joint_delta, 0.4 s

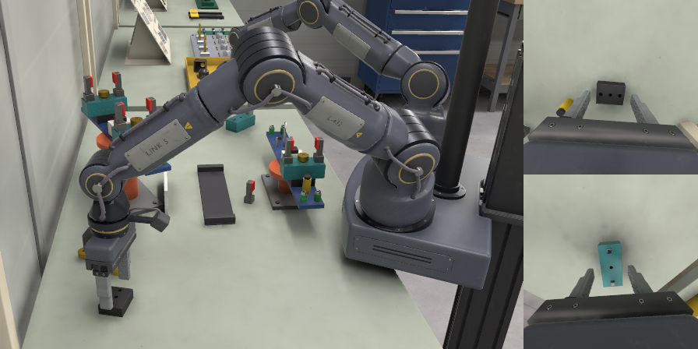R joints 2 62 -37 53 15 64 81, 615 -385 914, 0 0 -100, 96 -28 0, 62. L joints 37 45 5 74 -26 53 -7, 487 504 893, 0 1 -100, -21 98 1, 74. Torso joints 576. Base. Camera -13 1175 1536, 30 -84 -45, -93 -35 4

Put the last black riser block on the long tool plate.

R501500500500500500500500 L500514497497498489502500 B500500500
